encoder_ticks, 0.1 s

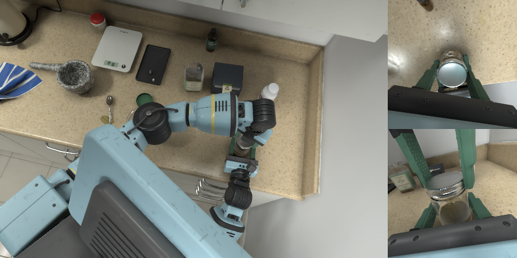R joints 36 -12 -17 99 17 -40 158, 608 21 53, 83 52 -17, 53 -85 1, 64. L joints 109 2 -78 52 81 -97 -122, 604 18 106, 1 -2 -100, 14 -99 2, 61. Torso joints 454. Base. Camera 228 -15 962, 30 21 -93, 68 -73 5
2458,1911,1851,3179,2239,1589,3841,64,3287,2069,1163,2640,2975,941,655,61,454,0,0,2048

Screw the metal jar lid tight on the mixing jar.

2460,1917,1850,3179,2253,1590,3840,54,3287,2071,1164,2643,2975,942,649,51,454,0,0,2048
